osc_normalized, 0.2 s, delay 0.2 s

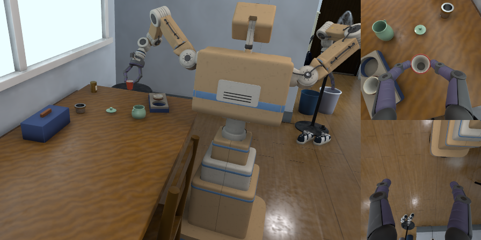R 336 -381 193, -10 0 -100, 0 100 0, 126, tips 0 -74 146, 0 74 147. L 70 631 123, -64 6 -77, 9 100 0, 38, tips 0 27 146, 0 -28 146. Base. Camera -1460 -138 698, 87 26 -43, 32 -95 7

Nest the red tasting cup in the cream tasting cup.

[0.000, 0.000, 0.000, 0.000, 0.000, 0.000, -1.00, 0.000, 0.000, 0.000, 0.000, 0.000, 0.000, 0.051, -0.241, 0.025, -0.001, -0.001, 0.231, 0.63, 0.000, 0.000, 0.000, 0.000, 0.000, 0.000, 0.000, 0.000, 0.000]
